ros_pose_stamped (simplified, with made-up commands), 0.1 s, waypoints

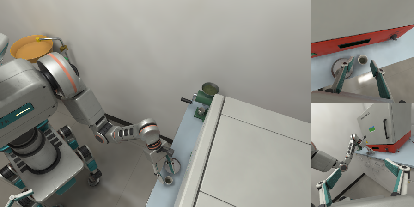R 466 -87 204, 21 96 -17, 96 -24 -15, 144. L 672 369 53, 54 -6 -84, -11 -99 0, 60. Camera 839 61 1024, -40 47 -79, 72 69 4
right_pose: {position: {x: 0.4661, y: -0.0868, z: 0.2042}, orientation: {x: -0.630, y: -0.432, z: -0.472, w: 0.440}}
right_gripper: {position: 0.1439}
left_pose: {position: {x: 0.6724, y: 0.3685, z: 0.0530}, orientation: {x: 0.957, y: -0.053, z: 0.285, w: 0.016}}
left_gripper: {position: 0.0596}

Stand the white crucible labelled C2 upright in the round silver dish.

right_pose: {position: {x: 0.4661, y: -0.0868, z: 0.2043}, orientation: {x: -0.630, y: -0.432, z: -0.472, w: 0.441}}
left_pose: {position: {x: 0.6849, y: 0.3664, z: 0.0306}, orientation: {x: 0.956, y: -0.052, z: 0.288, w: 0.015}}
